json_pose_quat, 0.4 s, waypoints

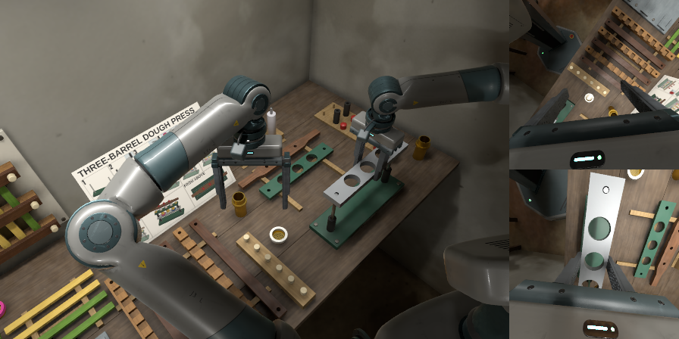R 567 -114 181, 0 0 -100, 90 44 0, 58. L 465 242 311, -19 7 -98, 32 95 0, 128. Base. Camera -39 345 997, 65 -14 -75, -28 -96 -6
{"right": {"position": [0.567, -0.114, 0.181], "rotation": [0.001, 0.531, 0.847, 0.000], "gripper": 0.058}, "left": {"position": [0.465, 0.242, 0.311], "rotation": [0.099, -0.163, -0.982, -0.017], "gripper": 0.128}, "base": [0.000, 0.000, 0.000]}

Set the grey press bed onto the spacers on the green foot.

{"right": {"position": [0.567, -0.114, 0.171], "gripper": 0.047}}
